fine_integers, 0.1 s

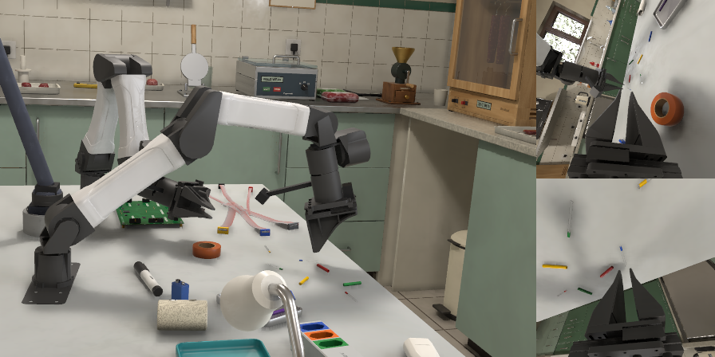R 547 -169 835, 25 -6 -97, 19 98 -1, 14. L 332 -136 889, 82 -55 -16, -25 -10 -96, 15. Camera 262 -1534 1277, 13 97 -22, 99 -12 6
54718,-16911,83510,2810,28713,-471,1437,33197,-13572,88889,-11772,17223,-16536,1509

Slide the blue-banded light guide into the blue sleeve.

54625,-16934,82458,2821,28725,-477,1437,33188,-13599,88897,-11771,17226,-16527,1509
